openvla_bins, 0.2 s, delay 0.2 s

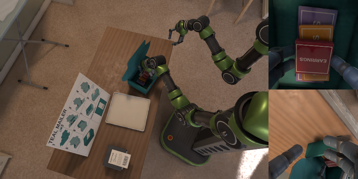R 257 -332 1234, -35 43 83, 58 80 -17, 31, tips 0 -25 145, 12 24 147, -12 24 146. L 79 -110 1279, 1 38 93, -84 -50 22, 49, tips 0 33 145, 12 -33 147, -12 -33 147. Base. Camera 1197, -1 -37 -93

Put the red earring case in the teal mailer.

128 128 128 128 128 128 64 128 128 128 128 128 128 128 128 128 128 128 128 128 128 128 70 128 128 128 128 128 128 128 128 128 128 128 128
